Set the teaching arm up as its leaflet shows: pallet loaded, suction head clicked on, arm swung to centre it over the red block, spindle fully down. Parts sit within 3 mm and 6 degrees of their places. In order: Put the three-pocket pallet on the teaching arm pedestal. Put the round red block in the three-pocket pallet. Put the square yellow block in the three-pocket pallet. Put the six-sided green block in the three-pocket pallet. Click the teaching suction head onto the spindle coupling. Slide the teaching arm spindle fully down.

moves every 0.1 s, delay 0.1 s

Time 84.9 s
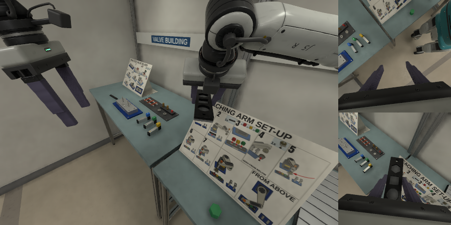C534 R531552339515581557597500475053e595509294 L440549318514599503517500401081e394518261

R487499501500505501500e480487500
R494500500e490495500
R498500500501500500500e497498500
hold
R500499500500500500500
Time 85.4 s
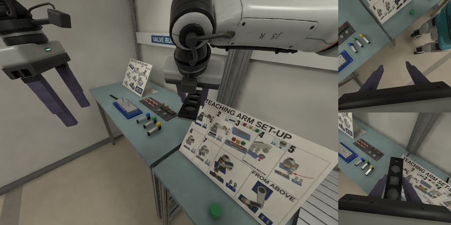C534 R524552340520581556594500466053e586503295 L440549318514599503517500401081e394518261

hold
hold
B500500497
B500500491
B500500484
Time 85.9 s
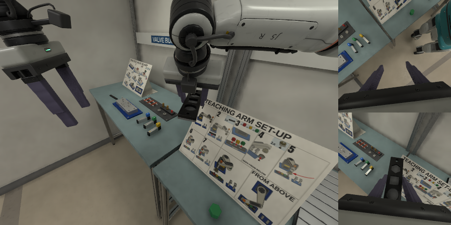C534 R524552340520581556594500466053e586503295 L440549318515599503517500401081e394518261

B500500477
R501500500500501500500 L501500500 B500500471
B500500465
B500500459
R501499499 B500500453
